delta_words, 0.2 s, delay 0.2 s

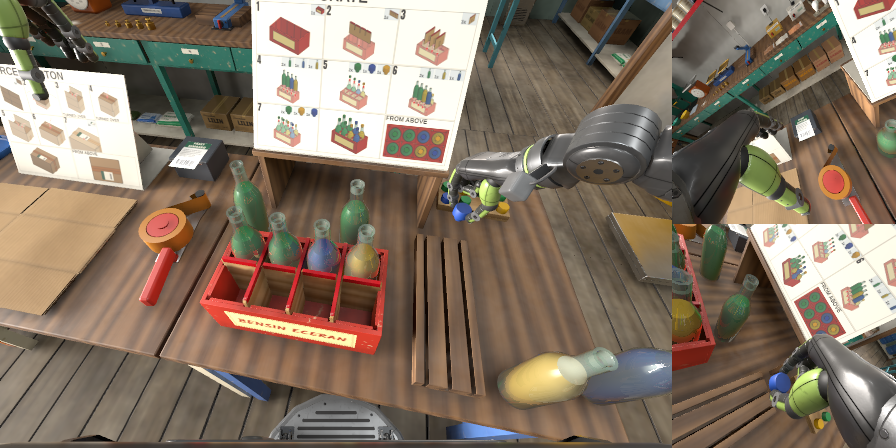R 225 381 336, 1 100 0, -49 0 87, 13, tips 15 27 124, 15 65 125, 6 45 62, -10 43 56, -22 41 51. L -386 184 425, 0 100 0, 1 0 -100, 96, tips 15 12 123, 21 -106 124, 4 -106 125, -13 -107 122, -28 -104 102. Base. Head 0 52. Camera 600, 0 78 62, 100 0 0

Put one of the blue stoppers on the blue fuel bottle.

R left 90 up 40 near 22 tipleft 1 close 13t501512497i502489497m500499501r500500500l500500500 L right 0 tipaway 0 B500500500 E500500
